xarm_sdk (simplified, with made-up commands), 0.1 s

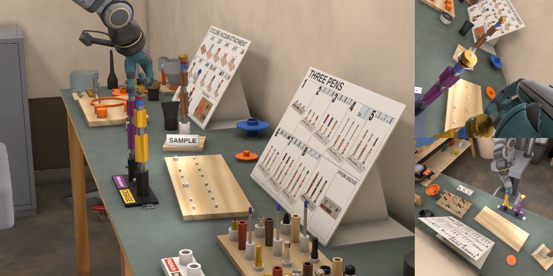R 461 186 1022, 0 0 -100, 69 72 0, 20, tips 13 16 91, 14 62 91, 6 37 61. Base. Camera 163 -1246 1339, 29 92 -28, 95 -30 -1
arm.set_servo_cartesian([461.3, 186.4, 1021.8, -179.8, 0.1, 136.4])
arm.set_gripper_position(215)
arm.move_thumb(13.1, 16.3, 90.8)
arm.move_index(13.6, 62.0, 91.4)
arm.move_middle(5.7, 36.6, 61.3)
base.move(0.0, 0.0, 0.0)

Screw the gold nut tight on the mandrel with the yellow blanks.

arm.set_servo_cartesian([454.0, 187.5, 1022.2, -179.9, -0.1, 136.9])
arm.set_gripper_position(211)
arm.move_thumb(13.2, 17.1, 89.9)
arm.move_index(13.7, 62.1, 91.1)
arm.move_middle(5.7, 36.7, 61.3)
base.move(0.0, -0.2, 0.0)
